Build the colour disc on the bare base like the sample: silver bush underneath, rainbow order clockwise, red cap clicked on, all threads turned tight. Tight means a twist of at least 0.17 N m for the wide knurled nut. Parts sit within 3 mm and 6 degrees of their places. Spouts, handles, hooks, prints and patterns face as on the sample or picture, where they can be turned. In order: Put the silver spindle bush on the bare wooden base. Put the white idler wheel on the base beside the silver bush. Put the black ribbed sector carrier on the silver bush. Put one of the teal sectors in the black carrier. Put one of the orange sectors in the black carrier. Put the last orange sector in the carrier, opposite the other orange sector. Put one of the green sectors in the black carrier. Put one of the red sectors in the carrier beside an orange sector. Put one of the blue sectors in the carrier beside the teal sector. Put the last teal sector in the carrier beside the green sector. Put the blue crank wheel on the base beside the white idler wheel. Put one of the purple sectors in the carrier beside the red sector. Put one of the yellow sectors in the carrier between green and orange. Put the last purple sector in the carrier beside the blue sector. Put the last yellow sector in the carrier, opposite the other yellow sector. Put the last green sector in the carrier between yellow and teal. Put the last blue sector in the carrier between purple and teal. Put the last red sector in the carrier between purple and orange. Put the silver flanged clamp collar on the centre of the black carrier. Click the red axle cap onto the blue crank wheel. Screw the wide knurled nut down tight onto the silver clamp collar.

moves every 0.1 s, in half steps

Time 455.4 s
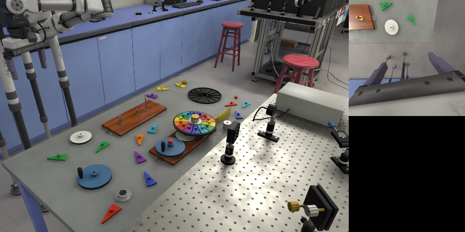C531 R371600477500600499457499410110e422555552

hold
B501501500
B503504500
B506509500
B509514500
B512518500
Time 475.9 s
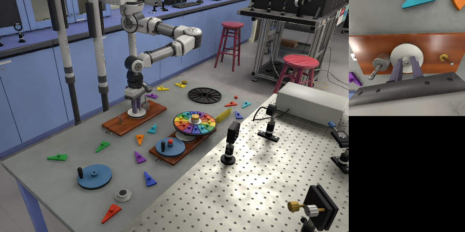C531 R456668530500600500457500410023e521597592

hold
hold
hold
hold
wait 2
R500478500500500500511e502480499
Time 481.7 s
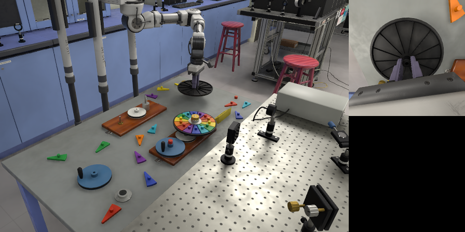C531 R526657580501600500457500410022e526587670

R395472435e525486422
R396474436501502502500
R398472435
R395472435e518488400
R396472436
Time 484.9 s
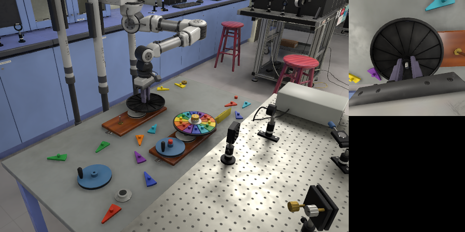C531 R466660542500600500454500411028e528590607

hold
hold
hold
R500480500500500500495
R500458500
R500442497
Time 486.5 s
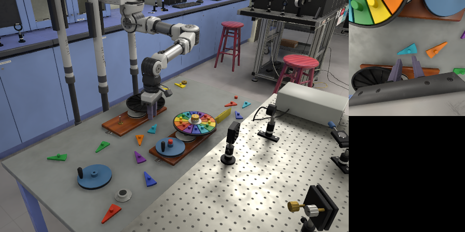C531 R477661504499600501466500406027e517592584

R503544488
R499526498
hold
R501502502
Re502492503
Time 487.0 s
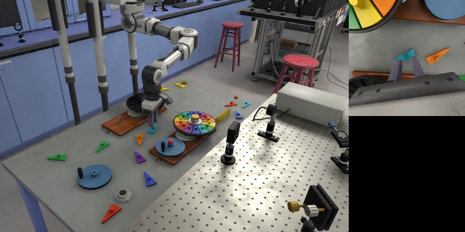C531 R478667502500600500466500406027e516596584

R500500500
hold
hold
hold
R500510500
R500518500
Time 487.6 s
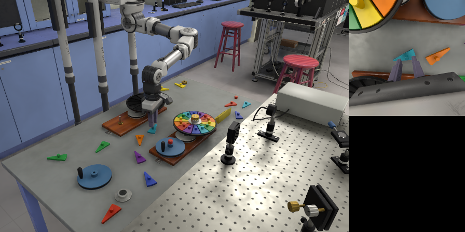C531 R478668502500600500466500406027e516595583

R498524501
R498522501
R501518502
R501512502
R500506500
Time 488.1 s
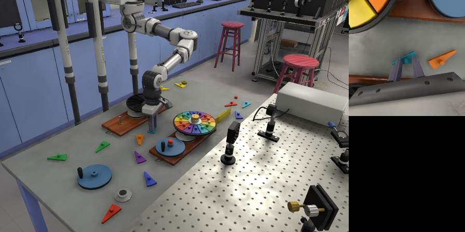C531 R478673502500600500466500406027e516598583

hold
hold
R500500500500500500482
hold
hold
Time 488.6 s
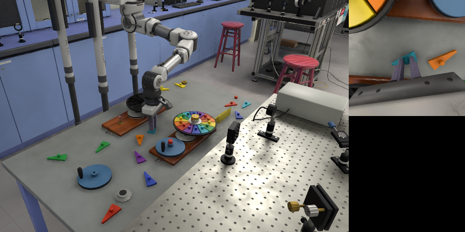C531 R478673502500600500466500406011e516599583

hold
R500500500500500500497
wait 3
R500480500
R501456502500498500500
R499424508500492500500e511458511
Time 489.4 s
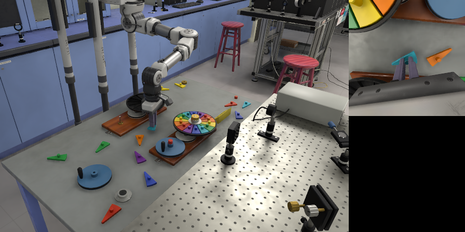C531 R478667503500600500468500405010e516597584

R498404520500484500500e515446516
R492408545500462500500e525448531
R486434572500442500500
R482474590500426500500e535484561
R483508595500422500500e532500564
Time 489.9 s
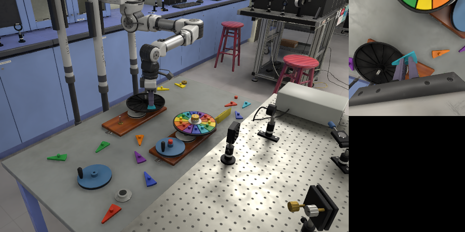C531 R475651519500600499514499401010e523586594

R487526574501440502500e523508545
R490528546501462502500e513510526
R495516519501482502500
hold
hold
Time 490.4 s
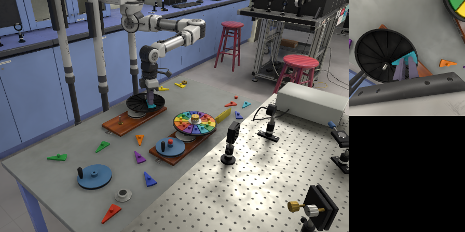C531 R473655528500600500538500407010e526588601

hold
R500510500
R500520500
R500520500
R500514500500500500506
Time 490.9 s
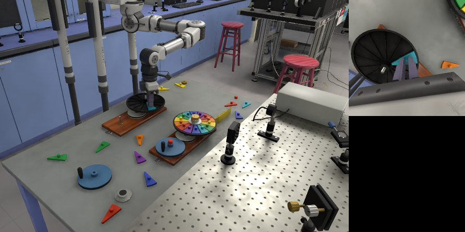C531 R473659528499600500537500407010e526590601

hold
hold
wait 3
R500500500
hold
hold
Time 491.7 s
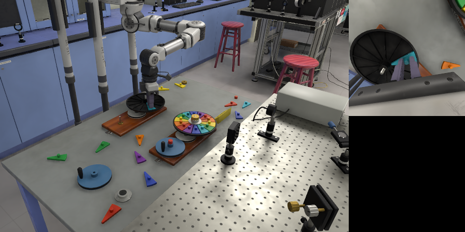C531 R473659528500600500537500407016e526590601

R500480500500500500510
R499464496
R497464480500502500500
R491478456500506500500
R486502424500512500500e469498435
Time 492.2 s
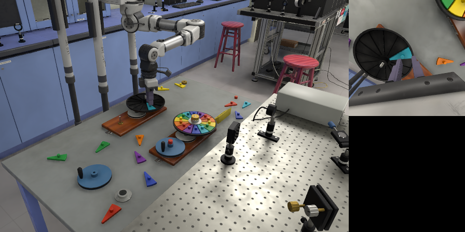C531 R473653525500600500537500407026e524588598

R480524401500518500500
R478534388499520498500
R478538385499520498500e435524411
R479538386499520498500e429522416
R481540395500518500500e427520423
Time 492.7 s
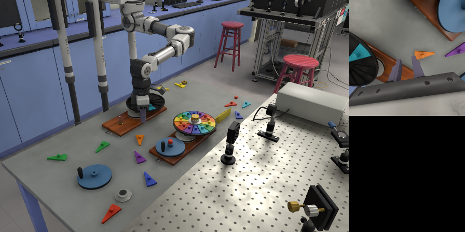C531 R467660495500600500519500402026e509592574

R486540427500512500500
R493536459497506500500
R499520483
hold
hold
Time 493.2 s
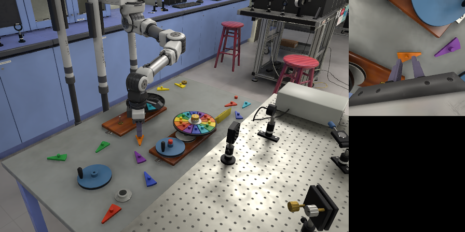C531 R465667484500600500513500401026e501596567

R500500500
R500498500
R500488500500502500500
R500482500
R500502500
R498528501
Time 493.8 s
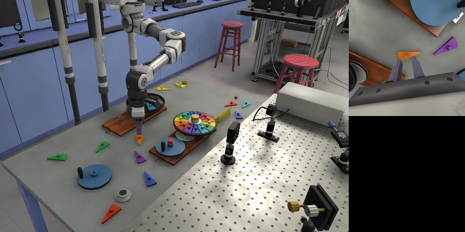C531 R465666484500600499513499401026e501596567

R498536501
R500526500
R500516500
R500512500
R500510500
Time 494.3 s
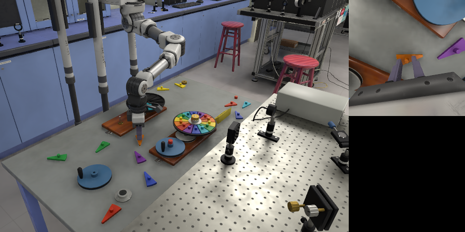C531 R465672484500600500513500401026e500599567

R500508500
Re499494498
hold
hold
R500500500500500500482
hold
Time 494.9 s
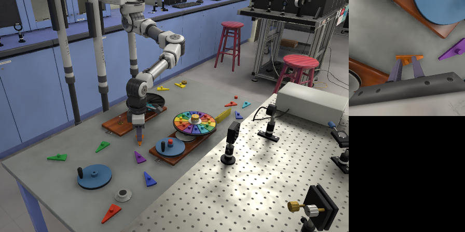C531 R465673484500600500513500401026e500599567

hold
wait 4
R500500500500500500497
hold
hold
R502482503500502500500
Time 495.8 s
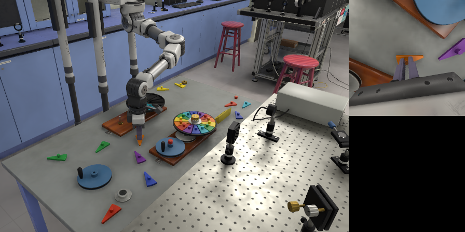C531 R465673484500600500513500401010e500599567

R503460510500506500500
R509438534500522500500
R516430559500540500500e551458542
R524434583500556500500e564458564
R527446599501568502500e567464575
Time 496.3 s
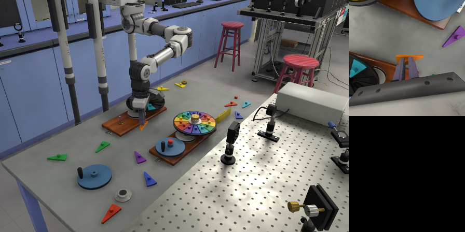C531 R467660493500600499492499400010e511591576

R527456606501574502500e565470586
R528466610503574500500
R530462609502576499500
R529464612502576499500e548476600
R529470612501576502500e542478602
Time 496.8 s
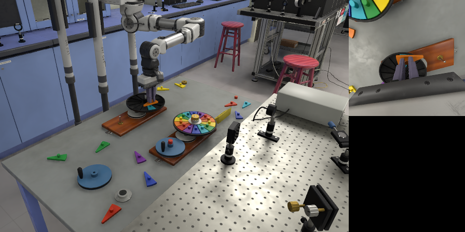C531 R475649521500600499431500427010e526584600

R528482610503576500500e535490602
R525510593503564500500e524506585
R517542570503548500500e515520564
R510548538501528502500
R502542516
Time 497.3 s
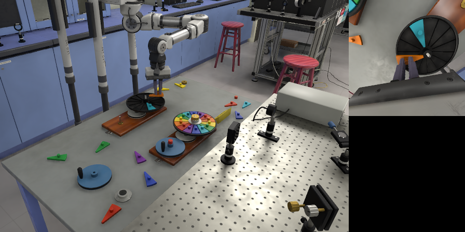C531 R481652545500600500403500476010e531586621

R500524503500502500500
R500510500
hold
hold
R500508500
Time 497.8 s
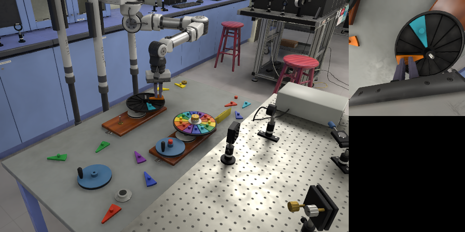C531 R481656546500600500403500477010e532588621

R500518500500502500500
R500520500
R500514500500500500506
R500508500
hold
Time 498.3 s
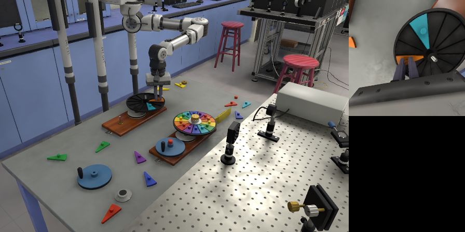C531 R481659546500600500403500477010e531590621

hold
hold
hold
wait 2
R500482500
R503466500500500500510
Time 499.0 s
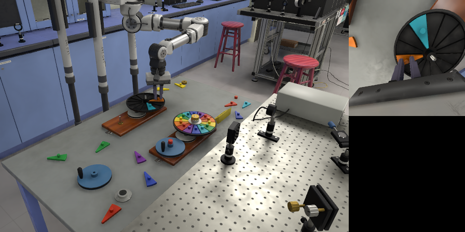C531 R481657545500600499403500477016e531590621

R516462498500502500500
R533470494500506500500
R563494486500510500500e502486519
R588514482500514500500
R602526481500516500500
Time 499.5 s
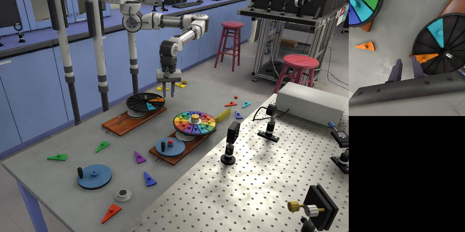C531 R494654543500600500401500484026e532586625

R608530481500516500500
R608530479500516500500e501510512
R608530479500516500500
R604530480499516498500
R592532484500514497500
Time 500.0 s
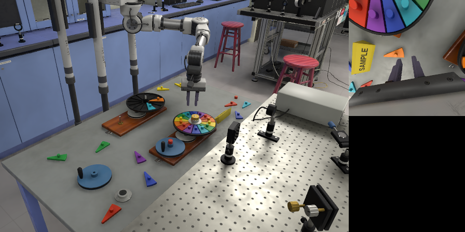C531 R525662537500600500400500500026e532591628

R563532489500510497500e498512491
R532530492500506500500e498510491
R512518496
R503508498
hold
hold
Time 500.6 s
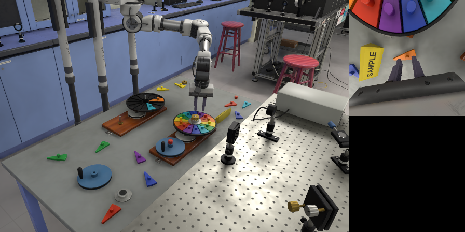C531 R531667536500600500400500504026e532594626

R498486501
R500480500
R499502498
R497530500
R497536500
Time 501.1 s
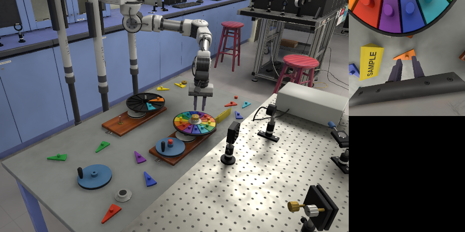C531 R531667536500600500400500504026e532594626

R500526500
R500516500499500498500
R500510500
R500508500
R500508500
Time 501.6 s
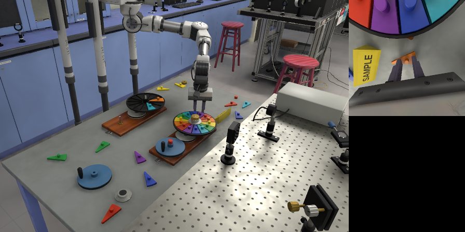C531 R531672536500600499400500504026e532597626

hold
hold
R500500500500500500482
hold
hold
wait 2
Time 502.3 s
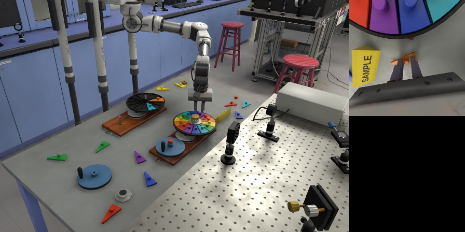C531 R531673536500600499400500504013e532597626

hold
hold
hold
R497478500500500500497e502484499
R487456500500498500500e503470500
R454440503500496500500e503464500
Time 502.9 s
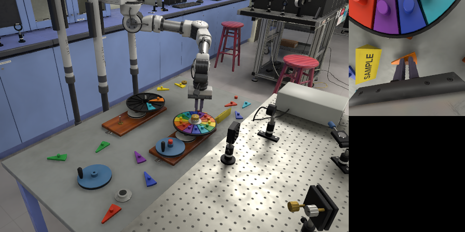C531 R530669536501600499400501503010e532594626

R416438503500492500500e502468499
R391444504500488500500e500472490
R380454503500488500500e499476483
R377460505501488502500e498482471
R376462504501488502500e492482461
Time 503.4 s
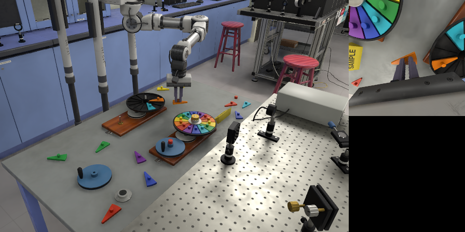C531 R502655537501600499400501494010e532587623

R376462504501488502500e491480453
R376462504500488500500
R377460503500488500500
R378462504501488502500e477480429
R380472503501488502500e472480423
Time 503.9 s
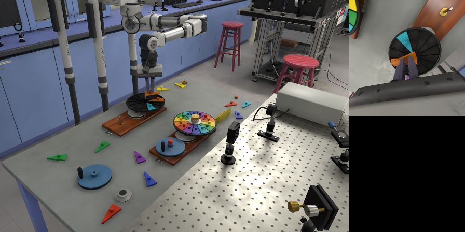C531 R472646538501600500401501484010e528582607

R388484504501488502500e472490425
R421520503498492501500e477512445
R456556502498496501500e484526467
R483566501
R496552501
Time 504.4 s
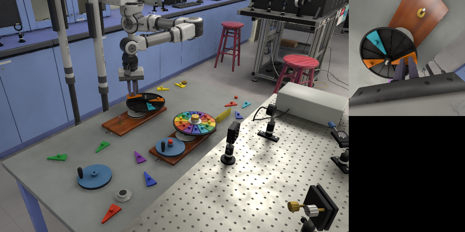C531 R451652538501600500403500477010e522585594

R500526500
R500510500
hold
hold
R500508500
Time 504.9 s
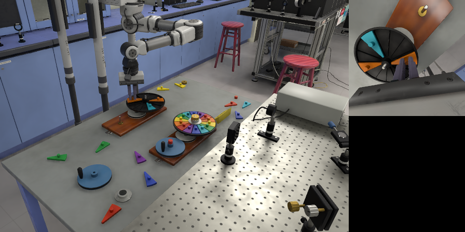C531 R451656538500600499403500477010e523587593

R500518500500498500500
R500520500
R500514500500500500507
R500506500
hold
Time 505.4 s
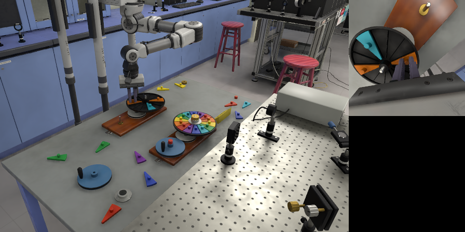C531 R451659538500600500403500476013e522589593

hold
R500500500
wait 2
R500482500
R499464496500502500509
R494460479500518500500
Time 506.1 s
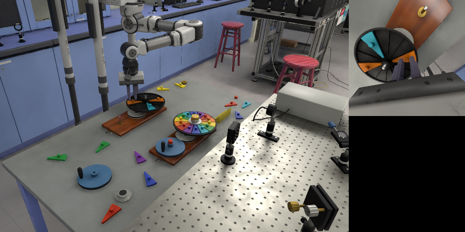C531 R451656538500600499403500477017e522588593

R486472460500538500500
R478492433502562499500e468492446
R472510415500580500500e454500432
R468518408500586500500e451512432
R470518407500588500500e449518436
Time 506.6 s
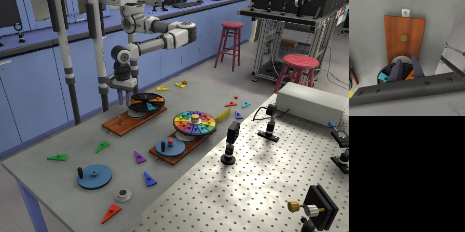C531 R444654518500600500409500541026e513587579

R470520407500588500500e444514435
R470522407498588501500e441514442
R469520405497590500500
R470520407497590500500
R470520407499588498500e424516445
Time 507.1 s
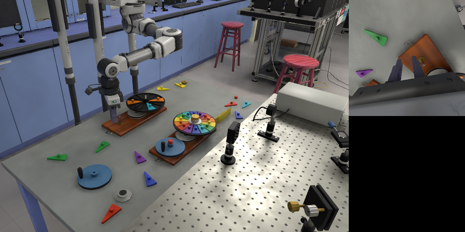C531 R437659495500600500460500592026e497592563

R470520407500588500500e418512448
R468522408498588501500e412514450
R472526413497582500500e414518458
R482526435497560500500e431516470
R489530463497536500500
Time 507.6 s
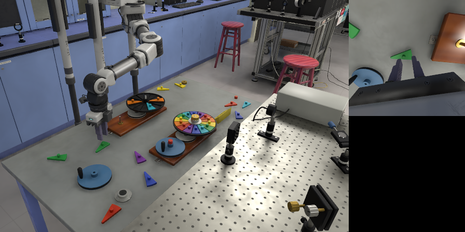C531 R429665472499600500534500594026e475596551

R496520482497516500500
hold
hold
R500500500500500500500
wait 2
R500508500
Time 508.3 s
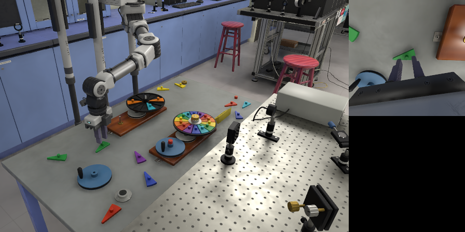C531 R429667471499600499538501592026e472597550

R499518498
R499522498
R500522500
R500518500
R500512500
